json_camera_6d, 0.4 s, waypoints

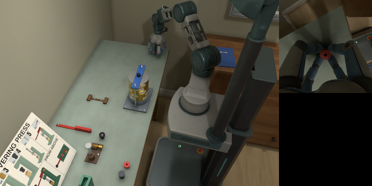R 121 -285 1720, 0 68 73, 10 73 -68, 25, tips 0 -22 156, 22 0 157, 0 22 157, -22 0 157. Base. Camera 1878, 0 -69 -73
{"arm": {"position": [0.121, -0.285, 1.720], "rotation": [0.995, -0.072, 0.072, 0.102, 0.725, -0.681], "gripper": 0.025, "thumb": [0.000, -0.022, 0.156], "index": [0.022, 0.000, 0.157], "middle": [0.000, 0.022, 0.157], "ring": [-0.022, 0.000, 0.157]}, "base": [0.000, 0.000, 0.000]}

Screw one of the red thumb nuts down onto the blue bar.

{"arm": {"position": [0.111, -0.297, 1.663], "rotation": [0.995, -0.071, 0.074, 0.102, 0.729, -0.677], "gripper": 0.009, "thumb": [0.000, -0.011, 0.151], "index": [0.002, 0.000, 0.147], "middle": [0.000, 0.003, 0.147], "ring": [-0.002, 0.000, 0.147]}, "base": [0.000, 0.000, 0.001]}
